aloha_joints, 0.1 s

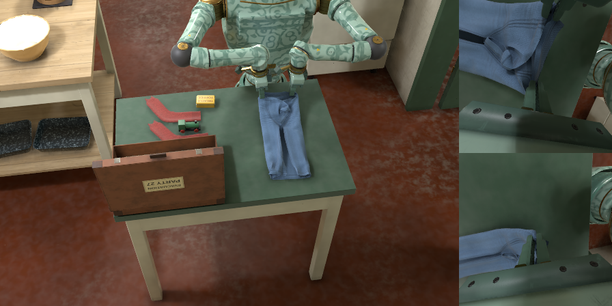R joints 100 29 -97 125 -125 95 159, 374 -61 80, 0 10 -100, -100 1 0, 7. L joints 92 30 -89 126 113 -104 38, 371 65 80, 0 -10 -100, -100 0 0, 3. Torso joints 252. Base. Camera 1894 -287 1542, -64 4 -77, 8 100 -2
[1.610, 0.532, -1.561, 2.207, 1.973, -1.807, 0.663, 0.03, 1.741, 0.508, -1.694, 2.189, -2.182, 1.650, 2.773, 0.06, 0.252, 0.000, 0.000, 0.000]

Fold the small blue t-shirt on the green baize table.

[1.669, 0.535, -1.541, 2.211, 2.053, -1.814, 0.667, 0.01, 1.783, 0.511, -1.653, 2.192, -2.128, 1.688, 2.750, 0.07, 0.252, 0.000, 0.000, 0.000]
